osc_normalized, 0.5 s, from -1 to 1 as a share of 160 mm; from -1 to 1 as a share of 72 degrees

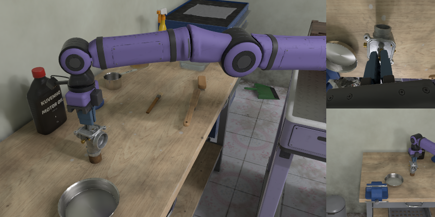R 723 -803 156, 1 0 -100, -98 -22 -1, 6. Camera 1234 -332 622, -76 -35 -55, -42 91 -1

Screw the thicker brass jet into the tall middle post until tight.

[-0.001, 0.006, -0.001, -0.001, -0.004, -0.796, 0.87]
